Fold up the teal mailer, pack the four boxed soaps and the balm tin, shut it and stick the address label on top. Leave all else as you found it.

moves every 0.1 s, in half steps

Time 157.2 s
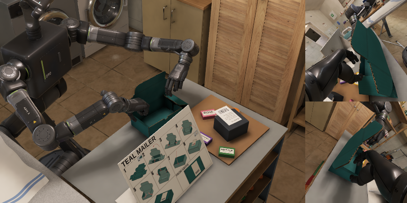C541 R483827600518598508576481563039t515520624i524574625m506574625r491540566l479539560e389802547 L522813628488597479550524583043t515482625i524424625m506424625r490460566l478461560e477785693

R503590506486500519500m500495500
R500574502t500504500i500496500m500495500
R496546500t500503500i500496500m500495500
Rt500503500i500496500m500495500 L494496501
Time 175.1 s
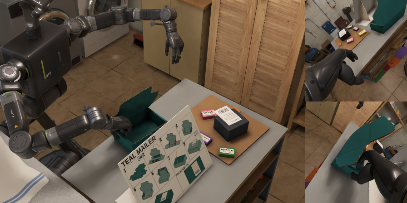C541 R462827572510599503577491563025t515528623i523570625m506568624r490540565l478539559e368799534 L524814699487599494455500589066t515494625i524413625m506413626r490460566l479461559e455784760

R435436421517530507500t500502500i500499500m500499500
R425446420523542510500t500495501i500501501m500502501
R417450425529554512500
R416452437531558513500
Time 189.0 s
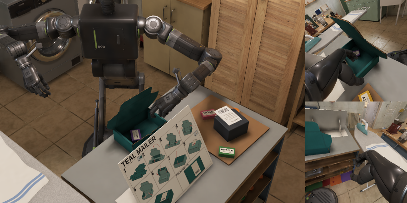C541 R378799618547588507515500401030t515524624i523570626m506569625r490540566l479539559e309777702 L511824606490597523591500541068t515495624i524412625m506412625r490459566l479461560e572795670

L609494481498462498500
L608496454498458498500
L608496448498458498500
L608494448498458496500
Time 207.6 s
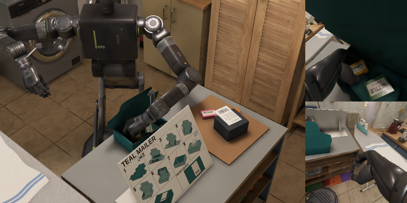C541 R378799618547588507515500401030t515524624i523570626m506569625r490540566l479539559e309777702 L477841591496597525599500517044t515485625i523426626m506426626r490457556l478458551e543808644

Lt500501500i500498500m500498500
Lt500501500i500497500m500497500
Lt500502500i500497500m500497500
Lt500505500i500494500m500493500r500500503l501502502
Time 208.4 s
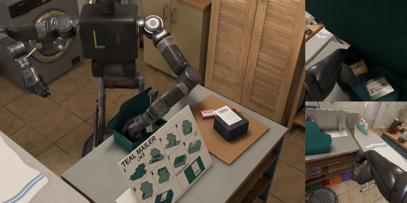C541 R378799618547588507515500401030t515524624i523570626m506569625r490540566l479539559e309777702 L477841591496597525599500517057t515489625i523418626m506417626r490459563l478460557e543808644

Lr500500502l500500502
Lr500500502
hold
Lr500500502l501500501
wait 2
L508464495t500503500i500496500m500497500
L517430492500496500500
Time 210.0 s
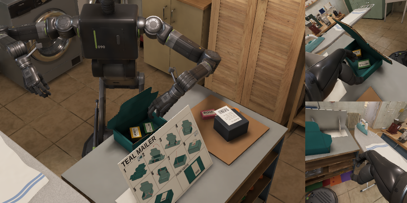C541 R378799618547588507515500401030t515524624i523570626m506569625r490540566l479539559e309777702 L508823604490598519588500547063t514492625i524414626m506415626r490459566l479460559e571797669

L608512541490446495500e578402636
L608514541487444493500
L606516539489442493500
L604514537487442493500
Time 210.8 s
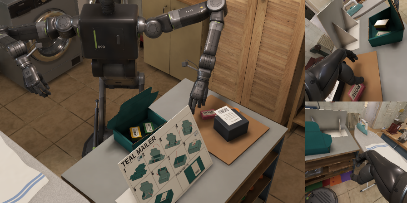C541 R378799618547588507515500401030t515524624i523570626m506569625r490540566l479539559e309777702 L548829619495600496532505595063t514492625i523414626m506415626r490459566l479460559e579745708

L523512508493470493500e490474505
L519510506495472494500e504510518
L518510504493466493500e515546531
L516516503493456489500
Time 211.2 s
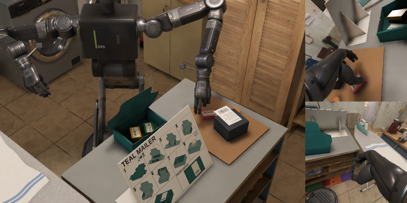C541 R378799618547588507515500401030t515524624i523570626m506569625r490540566l479539559e309777702 L553832621500600492511508599063t514492625i523414626m506415626r490459566l479460559e579745711

L512520501491448485500
L510516497491454487500
L506512495493472493500
L504508496
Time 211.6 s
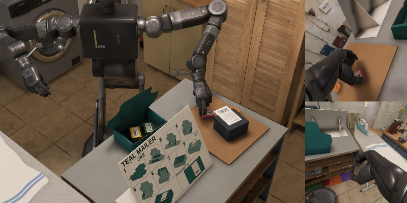C541 R378799618546588507515500401030t515524624i523570626m506569625r490540566l479539559e309777702 L556835621510599488484514598063t514492625i523414626m506415626r490459566l479460559e582756712

L502504498
L500502500
hold
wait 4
L498500496
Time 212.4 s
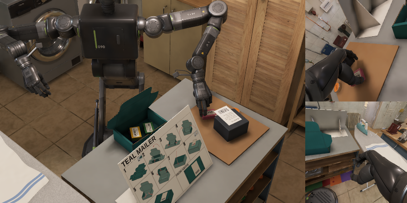C541 R378799618546588507515500401030t515524624i523570626m506569625r490540566l479539559e309777702 L556836621511599488483514598063t514492625i523414626m506415626r490459566l479460559e582756712

hold
hold
hold
L512516503501500508500t501496500i500504500m500505500
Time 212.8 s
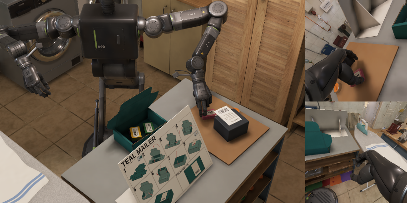C541 R378799618546588507515500401030t515524624i523570626m506569625r490540566l479539559e309777702 L556836620511599488483514598062t514492625i523414626m506415626r490459566l479460559e582757711

L527532508501500516500
L537542511502500520500t500496500i500504500m500506500
L535538511502500518500t500496500i500505500m500506500
L523526508501500512500t500496500m500506500
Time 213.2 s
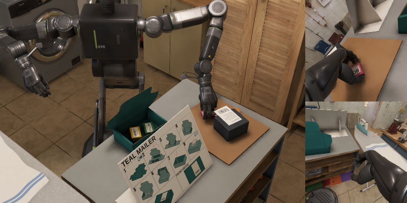C541 R378799618546588507515500401030t515524624i523570626m506569625r490540566l479539559e309777702 L562844623498599489482510598050t515486625i523420626m506423626r490459566l479460559e582755713

Lt500496500i500505500m500506500
Lt500496500i500505500m500506500
Lt500496500i500505500m500501500
Lt500501500i500506500m500500499
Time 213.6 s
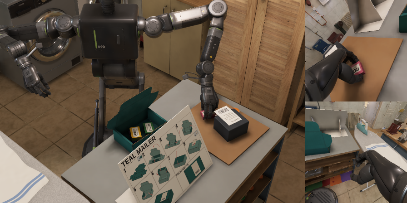C541 R378799618546588507515500401030t515524624i523570626m506569625r490540566l479539559e309777702 L562845623497599489482510598044t515485625i524426626m506426626r490459566l479460559e582755713

Lt500499500i500501500m500503499
Lt500491498i500503499m500507498r500500499
Lt501483497i499505498m500508498r500500497l500500497
Lt501480496i499508498m500509497
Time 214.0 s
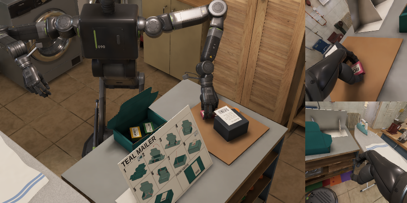C541 R378799618546588507515500401030t515524624i523570626m506569625r490540566l479539559e309777702 L562845623497599489482510598042t515483624i523427625m506427625r490459564l479460557e582755713

Lm500510497r500500497
L500498498r500500497l501499498
Lt501482497r500500497l501499498
Lr500500497l500499498
L488484497
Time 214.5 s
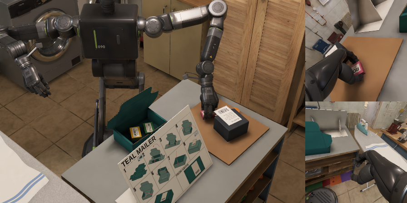C541 R378799618546588507515500401030t515524624i523570626m506569625r490540566l479539559e309777702 L562845623497599489482510598041t515483624i523427625m506427625r490459560l479459554e582755713

L465454493500502500500r500499497l500500498
L443436489500516502500
L431434488503538506500r500499498l500499498e485444485
L431446488505550508500e479428468
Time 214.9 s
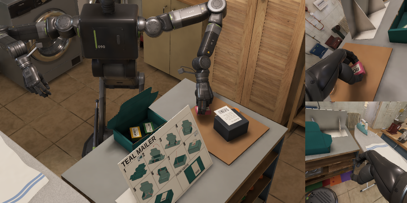C541 R378799618546588507515500401030t515524624i523570626m506569625r490540566l479539559e309777702 L553835622495599490492510599041t515483624i523427625m506427625r490459558l478459552e580749713

L447462489503544506500r499499498l500499499e479434464
L463476489502532504500e481450466
L473484490502526504500e483460467
L475484490502526504500e490476475
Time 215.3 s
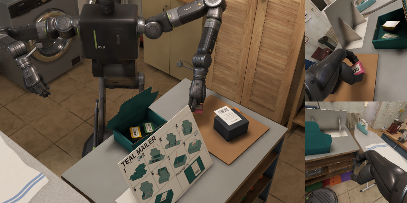C541 R378799618546588507515500401030t515524624i523570626m506569625r490540566l479539559e309777701 L544829620490599494517508598041t515483624i523427625m506427625r490458556l478458551e576738706

L475484490500526502500e506512497
L465484489502536504500e527568510
L449484486505554506500
L438482481506566505500
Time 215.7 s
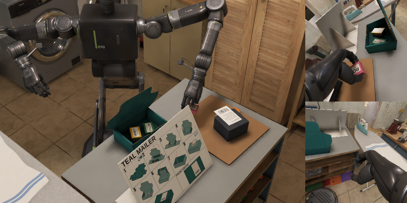C541 R378799618547588507515500401030t515524624i523570626m506569625r490540566l479539559e309777702 L537826618486599499541507591041t515483624i523427625m506427625r490458556l478458551e580748705

L434484480506572503500
L434484480506570503500
L434486480506570503500
L430488476506568503500
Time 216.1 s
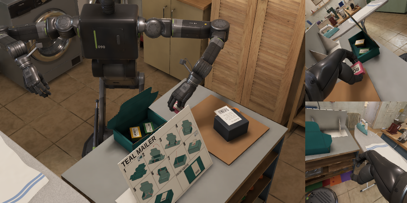C541 R378799618546588507515500401030t515524624i523570626m506569625r490540566l479539559e309777702 L524823614485598510578506562041t515483624i523427625m506427625r490458556l478458551e583777693

L419494471506568501500
L405500464506564501500e420600360
L390506457504564502500e403568358
L394518463502556500500
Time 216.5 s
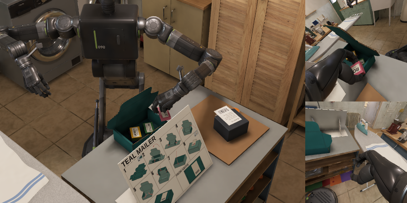C541 R378799618546588507515500401030t515524624i523570626m506569625r490540566l479539559e309777701 L507823607490598519597506522041t515483624i523427625m506427625r490458556l478458551e568800666

L406536476500548500500
L437552491500534500500
L464560503500520500500
L489560509
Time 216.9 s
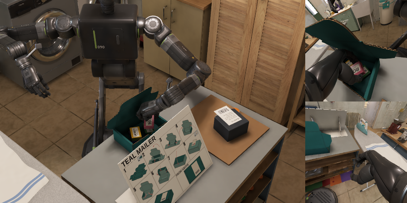C541 R378799618547588507515500401030t515524624i523570626m506569625r490540566l479539559e309777702 L492832604495598521600506496041t515483624i523427625m506427625r490458556l478458551e555807654

L495558512
L499540508
L498520504
hold
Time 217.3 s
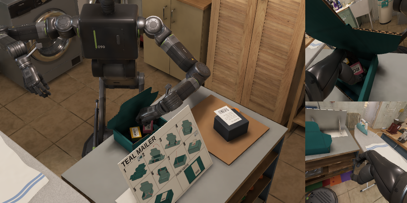C541 R378799618546588507515500401030t515524624i523570626m506569625r490540566l479539559e309777702 L492841606495598521600506496041t515483624i523427625m506428625r490458556l478458551e555810656

hold
hold
L502500500t500485498i500506499m499508498r500499500
Lt500494500i500502500m500503500
L502502502t500501500i500499500m500499500r500501500
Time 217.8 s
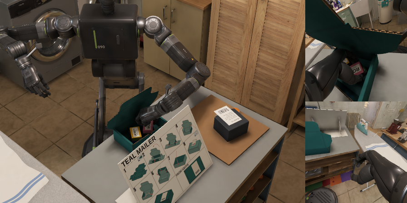C541 R378799618547588507515500401030t515524624i523570626m506569625r490540566l479539559e309777702 L492841606495598521600506496042t515484625i524427625m506428625r490457556l478458551e555810656

L502502502t500501500i500499500r500501500
Lt500501500i500498500m500498500
Lt500502500i500497500m500498500
Lt500504500i500495500m500494500r500500501l500500501
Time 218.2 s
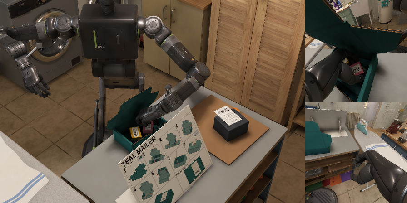C541 R378799618547588507515500401030t515524624i523570626m506569625r490540566l479539559e309777702 L492842606495598521600506496047t515486625i524424625m506425625r490458556l478458551e555810657

Lt500503500i500495500m500494500r500500503l501502503
Lt500501500r500501503l501503504
Lt500499500i500498500m500498500r500501507l500501504
Lr500501505l500500503
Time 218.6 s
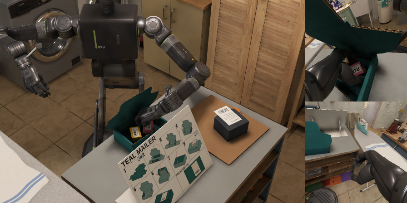C541 R378799618547588507515500401030t515524624i523570626m506569625r490540566l479539559e309777702 L492841606496598521600506496054t515489625i524420625m506419625r490459561l478460555e555810657

L502498502r500500504l500500503
L502498504r500500502
Lr500500502l500500502
Ll501500501
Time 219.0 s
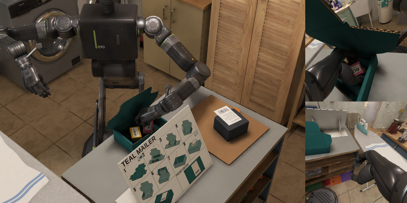C541 R378799618547588507515500401030t515524624i523570626m506569625r490540566l479539559e309777702 L492841606495598521600506496054t515488625i524419625m506419625r490460566l479460559e555810657

Ll501500501
hold
L504478496t500505500i500495500m500495500l500501501
L509444487500496500500
L525416486500486500500i500496500
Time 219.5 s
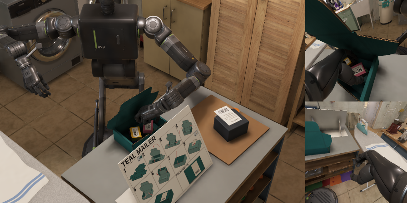C541 R378799618547588507515500401030t515524624i523570626m506569625r490540566l479539559e309777702 L493835604495598521600506498062t515492625i524415625m506415625r490460566l478461560e555808656

L548414496500472500500
L574432516502456498500
L593460536504444496500e591450595
L607480551505436494500
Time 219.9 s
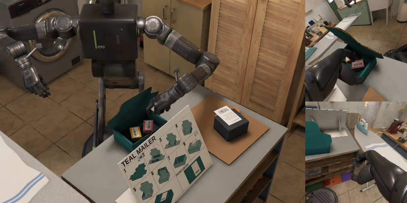C541 R378799618547588507515500401030t515524624i523570626m506569625r490540566l479539559e309777702 L508823608491598520596503529064t515493625i524414625m506414625r490460566l478461560e567801665

L611486557505434494500
L607486555504436496500
L598490548502440498500
L592494542502444500500e524308618
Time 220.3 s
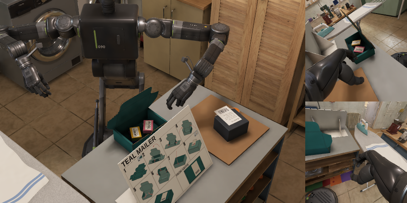C541 R378799618547588507515500401030t515524624i523570626m506569625r490540566l479539559e309777702 L528821619485597517575500566064t515493625i524414625m506414625r490460566l478461560e583777693

L598494542500442500500e493314603
L610494545500434500500e475348603
L615494548500432500500e466388597
L615496550500432502500e465420587
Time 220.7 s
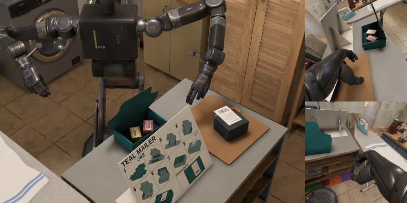C541 R378799618547588507515500401030t515524624i523570626m506569625r490540566l479539559e309777702 L549821628479597509539500592064t515493625i524414625m506414625r490460566l478461560e579746713

L613496550500434502500
L612496544502436500500e470462567
L611500525502444500500e484488544
L613506502500454500500e497504516
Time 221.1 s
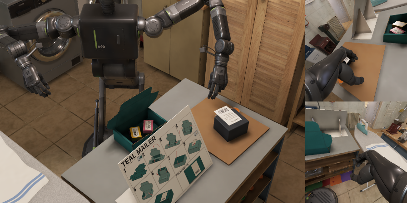C541 R378799618547588507515500401030t515524624i523570626m506569625r490540566l479539559e309777702 L571820635476597499499500600064t515493625i524414625m506414625r490460566l478461560e573738726

L615510484500464500500
L616514476502468500500
L616512472500468502500e520538478
L606518473500468500500e520538474
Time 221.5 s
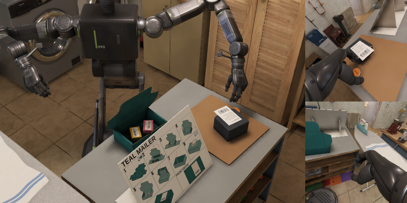C541 R378799618546588507515500401030t515524624i523570626m506569625r490540566l479539559e309777701 L594823631475597493476500597064t515493625i524414625m506414625r490460566l478461560e576743724

L562544479500472500500e515526469
L521566482500476498500e511512465
L495558488500484498500
L494532495
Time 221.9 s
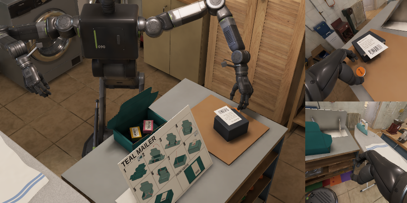C541 R378799618546588507515500401030t515524624i523570626m506569625r490540566l479539559e309777702 L600833628476597490462500593064t515493625i524414625m506414625r490460566l478461560e579747718

L498510498
L498502498
hold
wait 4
L496498498
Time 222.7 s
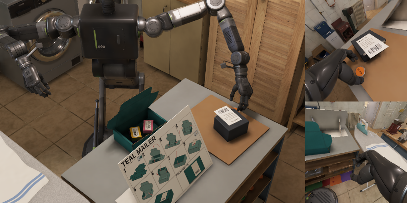C541 R378799618546588507515500401030t515524624i523570626m506569625r490540566l479539559e309777702 L600834628477597490462500593064t515493625i524414625m506414625r490460566l478461560e579748717

hold
hold
hold
L502520498t500497500i500504500m500503500
L504542498t500495500i500505500m500505500
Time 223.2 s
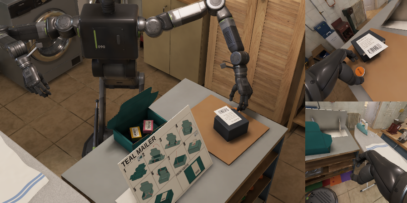C541 R378799618546588507515500401030t515524624i523570626m506569625r490540566l479539559e309777702 L600835628477597490462501593063t515492625i524415625m506415625r490460566l478461560e579748717

L504558498i500505500m500505500
L504552498t500496500i500505500m500505500
L502534498t500496500i500505500m500505500
Li500505500m500505500
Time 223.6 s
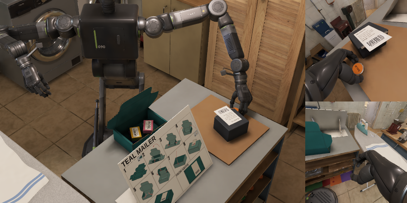C541 R378799618546588507515500401030t515524624i523570626m506569625r490540566l479539559e309777702 L600846628476597490462500593050t515487625i524422625m506421625r490460566l478461560e581755715

L500498498500500500500t500496500i500505500m500505500
Lt500496500i500505500m500505500
Lt500496500i500505500m500505500
L498500500t500500499i500505500m500501500
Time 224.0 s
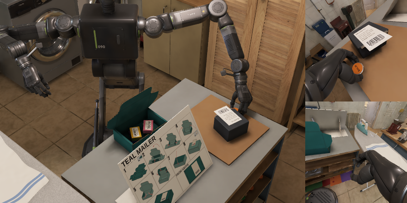C541 R378799618546588507515500401030t515524624i523570626m506569625r490540566l479539559e309777702 L601845628476597490462500593042t515484625i524428625m506427626r490460566l478461560e581755715

Lt500498500i500501500m500501500
Lt500491499i499502500m500504499r500500499l501499499
Lt501484498i499505499m500507498r500500497l501500497
Lt501484497i499506498l501500497
Lt501483497i499508498m500509497r500500497l501500497
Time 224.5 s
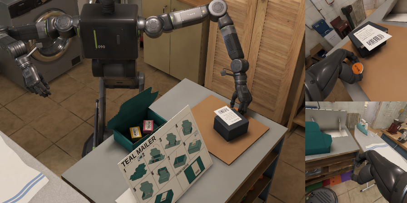C541 R378799618546588507515500401030t515524624i523570626m506569625r490540566l479539559e309777702 L600846628476597490462500593039t515482624i524429625m506427625r490460564l479461557e581755715

Lr500500497l501500497
Li499509499r500500497
L500476498t501483497m499510498r500500497l500500498
L504438500i499509498r500499497l500500498
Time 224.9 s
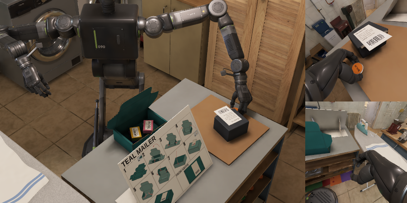C541 R378799618546588507515500401030t515524624i523570626m506569625r490540566l479539559e309777702 L601845628476597490462500593039t515482624i524429626m506428625r490460560l479461554e581754715

L495408508500506500500t501482496m500510497l500499498
L468402521500518500500t501481496r500499498
L438416529500530500500
L418434529500536500500r500499498l500499499e480470546
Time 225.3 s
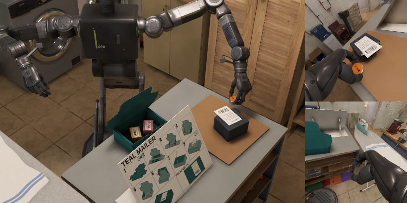C541 R378799618546588507515500401030t515524624i523570626m506569625r490540566l479539559e309777702 L596827631476597492472500596038t515482624i524430625m506428625r490459558l479460552e578746723

L404454522500538500500e483476534
L391474513502540502500
L382484504502542502500r499499499l500499499
L381490498500542502500
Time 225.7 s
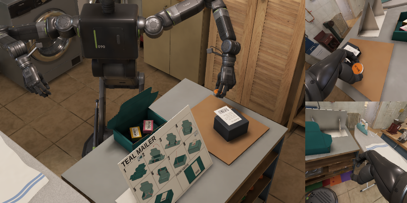C541 R378799618546588507515500401030t515524624i523570626m506569625r490540566l479539559e309777702 L575821635475597500499500600038t515482624i524430625m506428625r490458556l478459551e575743728

L384494484500546500500
L387498466500554502500
L389500449502562502500
L395502443500562502500
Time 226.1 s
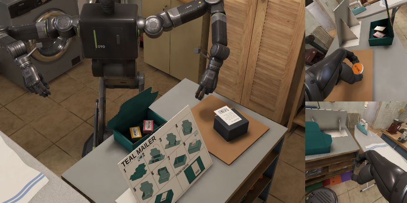C541 R378799618546588507515500401030t515524624i523570626m506569625r490540566l479539559e309777702 L553820630476597509534500594038t515482624i524430625m506428625r490458556l478458551e579749720

L393504443500562500500
L391504445500562500500
L389502445500562500500
L391500447500560502500
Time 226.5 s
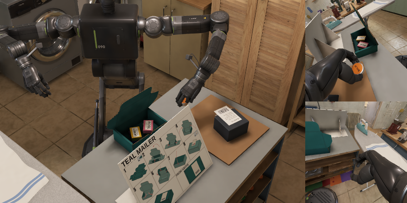C541 R378799618546588507515500401030t515524624i523570626m506569625r490540566l479539559e309777702 L532821619482597518570499571038t515482624i524430625m506428625r490458556l478458551e583769699

L393502443500554500500
L394502437500544500500
L396504435500534500500
L398504435500530500500
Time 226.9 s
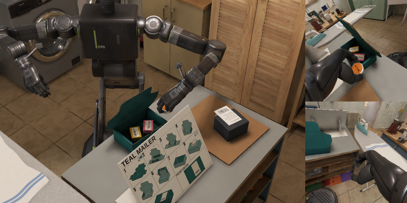C541 R378799618546588507515500401030t515524624i523570626m506569625r490540566l479539559e309777702 L512822608488596523589500546038t515482624i524430625m506428625r490458556l478458551e574791672

L398504435498528500500
L400504434498528500500
L402508436498526500500
L404512438500526500500
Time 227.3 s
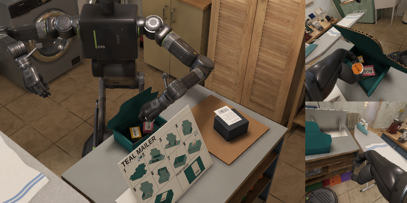C541 R378799618546588507515500401030t515524624i523570626m506569625r490540566l479539559e309777702 L492823594493597525596500528038t515482624i524430625m506428625r490458556l478458551e556797650

L418526453500520500500
L438544475498514500500
L461556495498506500500
L479558510
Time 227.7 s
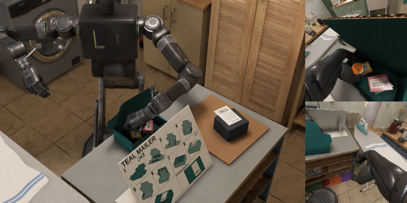C541 R378799617547588507515500401030t515524624i523570626m506569625r490540566l479539559e309777702 L478831587496596526599499517038t515482624i524430625m506428625r490458556l478458551e543801641

L491542513
L497522508
hold
hold
